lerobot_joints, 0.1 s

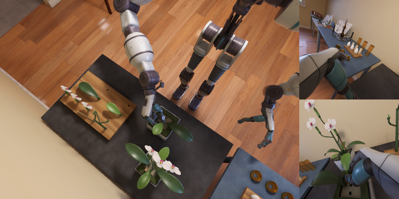R joints 37 47 -64 109 12 -25 108, 594 -11 166, 9 81 -57, 99 -12 -1, 0, tips 22 44 152, 25 69 154, 9 56 78. L joints -44 62 -10 130 -42 -60 172, 342 422 131, 74 -27 -61, -35 -94 0, 119, tips 21 22 147, 30 -138 149, 6 -138 150. Torso joints 567. Base. Camera 786 57 1147, -26 -19 -95, -59 81 0
{"right_j1.pos": 37.2, "right_j2.pos": 46.5, "right_j3.pos": -64.5, "right_j4.pos": 109.4, "right_j5.pos": 11.8, "right_j6.pos": -25.1, "right_j7.pos": 107.8, "right_grip.pos": 0, "right_thumb_x.pos": 22.3, "right_thumb_y.pos": 44.2, "right_thumb_z.pos": 151.9, "right_index_x.pos": 24.6, "right_index_y.pos": 69.4, "right_index_z.pos": 154.0, "right_middle_x.pos": 9.0, "right_middle_y.pos": 56.1, "right_middle_z.pos": 78.4, "left_j1.pos": -43.5, "left_j2.pos": 62.4, "left_j3.pos": -10.0, "left_j4.pos": 129.8, "left_j5.pos": -42.5, "left_j6.pos": -59.7, "left_j7.pos": 172.1, "left_grip.pos": 100, "left_thumb_x.pos": 21.4, "left_thumb_y.pos": 22.1, "left_thumb_z.pos": 147.2, "left_index_x.pos": 30.0, "left_index_y.pos": -138.0, "left_index_z.pos": 148.9, "left_middle_x.pos": 6.0, "left_middle_y.pos": -138.3, "left_middle_z.pos": 150.2, "t1.pos": 566.8, "forward.pos": 0.0, "left.pos": 0.0, "turn_left.pos": 0.0}

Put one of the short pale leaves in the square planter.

{"right_j1.pos": 36.7, "right_j2.pos": 46.2, "right_j3.pos": -64.3, "right_j4.pos": 108.9, "right_j5.pos": 11.4, "right_j6.pos": -24.7, "right_j7.pos": 107.7, "right_grip.pos": 0, "right_thumb_x.pos": 24.9, "right_thumb_y.pos": 57.2, "right_thumb_z.pos": 147.9, "right_index_x.pos": 27.2, "right_index_y.pos": 57.1, "right_index_z.pos": 149.5, "right_middle_x.pos": 9.0, "right_middle_y.pos": 56.1, "right_middle_z.pos": 78.4, "left_j1.pos": -43.5, "left_j2.pos": 62.4, "left_j3.pos": -10.0, "left_j4.pos": 129.8, "left_j5.pos": -42.5, "left_j6.pos": -59.7, "left_j7.pos": 172.2, "left_grip.pos": 100, "left_thumb_x.pos": 21.5, "left_thumb_y.pos": 21.8, "left_thumb_z.pos": 146.8, "left_index_x.pos": 29.9, "left_index_y.pos": -137.7, "left_index_z.pos": 149.2, "left_middle_x.pos": 6.0, "left_middle_y.pos": -138.5, "left_middle_z.pos": 150.2, "t1.pos": 566.8, "forward.pos": 0.0, "left.pos": 0.1, "turn_left.pos": 0.0}
